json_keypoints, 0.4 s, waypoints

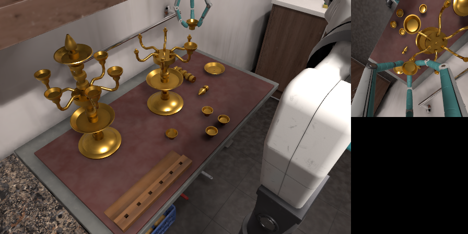R 583 -339 361, -1 -11 -99, 98 21 -3, 38, tips 0 -25 198, 22 13 199, -23 13 199. Base. Camera -21 363 791, 50 -51 -70, -71 -70 1
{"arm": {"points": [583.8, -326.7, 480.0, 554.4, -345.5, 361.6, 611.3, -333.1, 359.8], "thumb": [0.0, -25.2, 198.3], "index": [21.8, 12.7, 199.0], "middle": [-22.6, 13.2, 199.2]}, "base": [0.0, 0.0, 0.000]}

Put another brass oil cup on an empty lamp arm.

{"arm": {"points": [588.3, -324.7, 481.6, 566.9, -341.9, 362.7, 609.7, -333.2, 361.8], "thumb": [0.0, -11.2, 194.4], "index": [-0.1, 3.6, 192.0], "middle": [-1.8, 0.0, 192.2]}, "base": [0.2, -0.1, 0.000]}
